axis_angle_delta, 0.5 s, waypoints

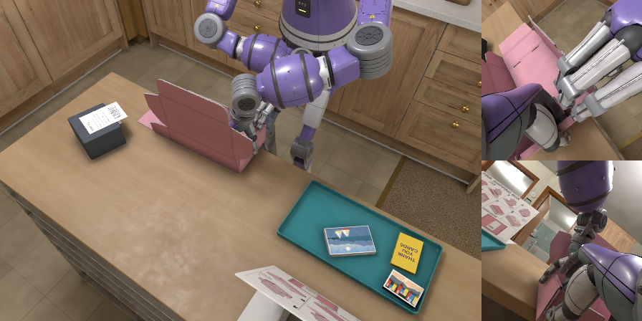R 425 105 68, 67 -2 -74, 74 -2 67, 65, tips 15 7 125, 21 87 126, 4 87 125, -12 87 122. L 503 110 31, 1 50 -86, 2 86 50, 14, tips 15 -32 123, 21 -62 124, 4 -61 126, -13 -58 121. Base. Camera 1086 476 864, -51 -35 -79, -56 83 0

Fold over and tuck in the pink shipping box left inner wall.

right position: 0.0 -0.1 -0.1; rotation: 0.01 0.01 1.00 1.3; gripper: 6.5; thumb: 0.0 -0.1 0.0; index: 0.0 0.0 0.0; middle: 0.0 0.0 0.0
left position: -0.2 0.1 0.0; rotation: 0.99 0.08 0.10 0.6; gripper: 0.0; thumb: 0.0 -0.5 -0.1; index: 0.0 0.0 0.0; middle: 0.1 0.8 -0.4; ring: 0.0 0.1 -0.1
